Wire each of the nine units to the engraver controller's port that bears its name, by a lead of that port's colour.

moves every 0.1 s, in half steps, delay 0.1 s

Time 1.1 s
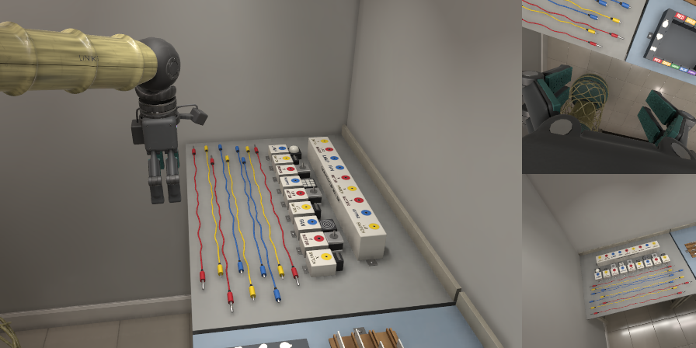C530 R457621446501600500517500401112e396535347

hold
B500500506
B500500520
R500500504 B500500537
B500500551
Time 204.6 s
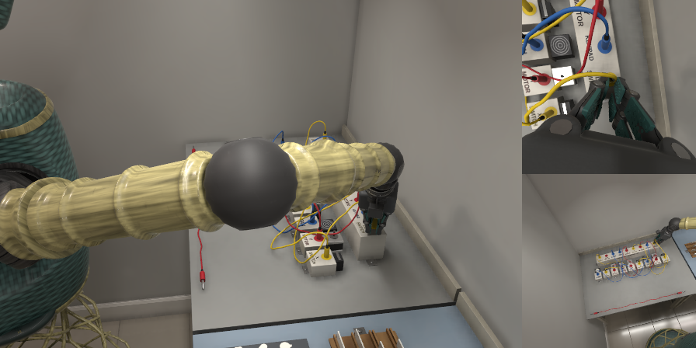C530 R572675492513591539596498472012e499580378

hold
hold
R498516499
R498508499
R498498499
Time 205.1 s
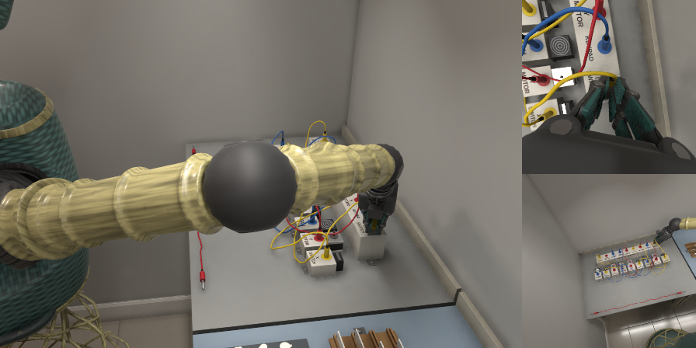C530 R572675492513591539596498472012e499580378

R497496501
hold
hold
R498496499500500500512
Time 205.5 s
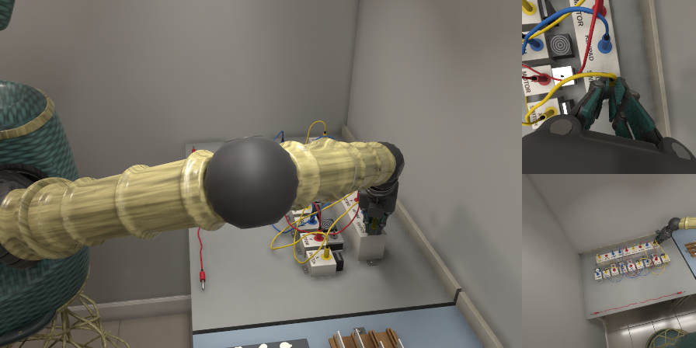C530 R572675492513592537596498472012e499579379

hold
hold
R499500502
R499492502
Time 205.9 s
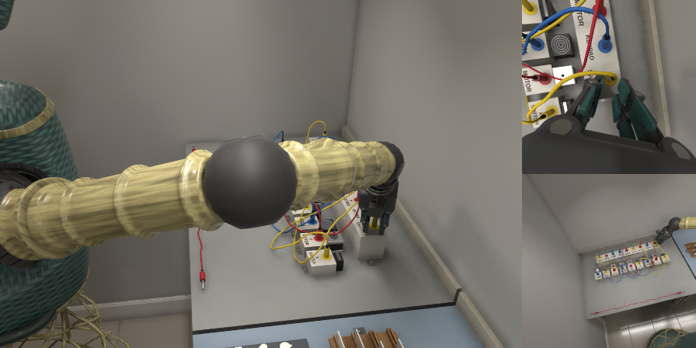C530 R572674492513592537596498472024e498579379

R499478502
R493454501
R482426499e479474484
R464412494489496503500e472458489
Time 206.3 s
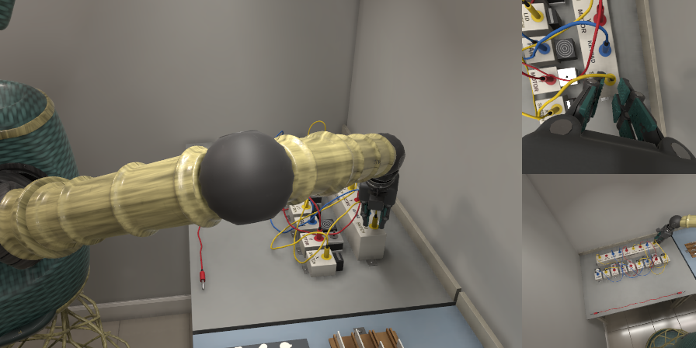C530 R570665491513592538596498472024e496575377

R444416489474490506500e472440514
R430430491462486511500e475430541
R426450493455486511500e480430560
R422468491452486512500e483432571
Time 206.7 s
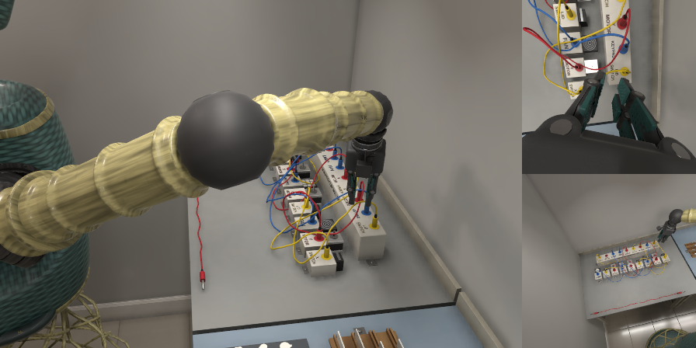C530 R554649489504599510598498482024e490561383

R415478489450484511500e482434574
R404484488449484509500e477436574
R395494487449486506500e475438578
R389502486449486506500e473442581
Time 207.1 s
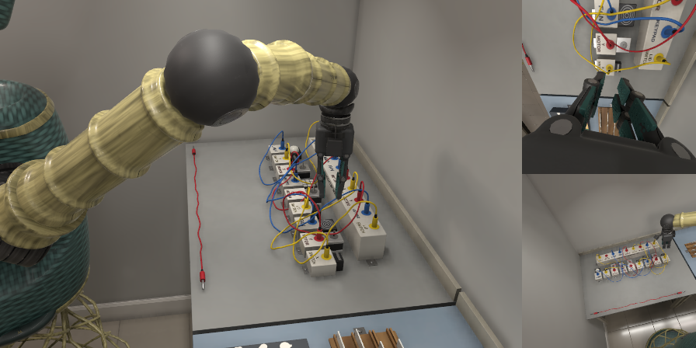C530 R536646486500598479600498492024e485548398

R382510485449486506500e472446587
R380518486451486505500e474452593
R380524486452486503500e476458601
R382532487452486501526e480468610
